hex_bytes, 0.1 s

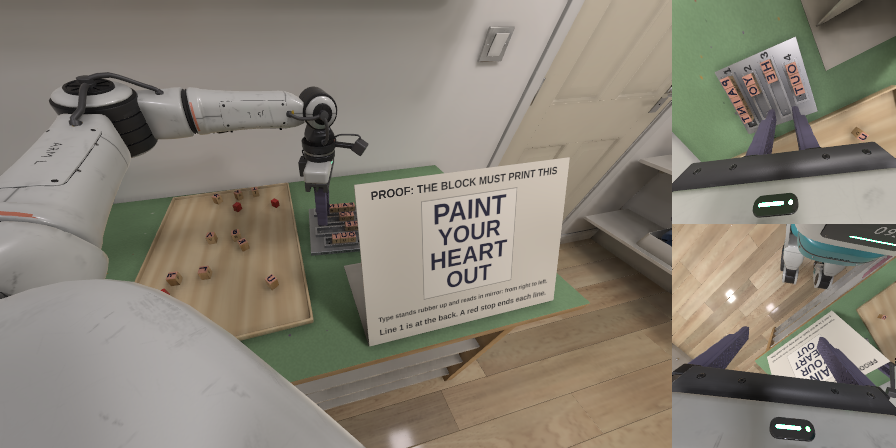R 273 87 62, 0 100 0, -83 0 56, 128. L -32 386 453, 1 100 1, -10 1 -100, 31. Base. Head 34 43. Camera 464, 0 68 74, 100 0 0

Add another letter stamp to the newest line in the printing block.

8008008008008008000007518FE7FB801806910C28800800800800800
